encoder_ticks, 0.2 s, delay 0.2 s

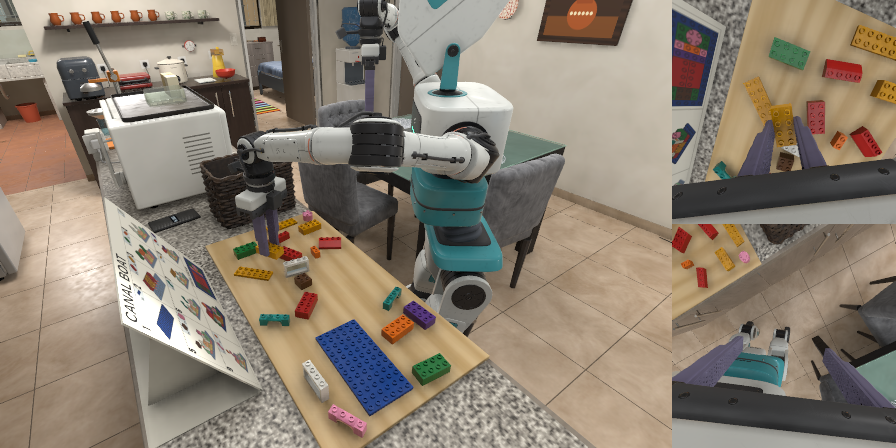R joints 150 37 -99 110 -36 99 -106, 275 -131 333, 0 0 -100, 0 -100 0, 128. L joints 117 44 -124 87 110 -77 11, 519 291 83, 1 0 -100, -40 -91 -1, 30. Torso joints 397. Base. Camera 275 1017 601, 9 -85 -52, -100 -8 -3
3757,2464,916,3297,1643,3180,840,128,3383,2548,637,3039,3300,1172,2176,30,397,0,0,2048

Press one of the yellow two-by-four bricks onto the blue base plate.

3758,2463,916,3297,1643,3180,841,128,3427,2778,654,3195,3207,1096,2350,0,397,0,0,2048
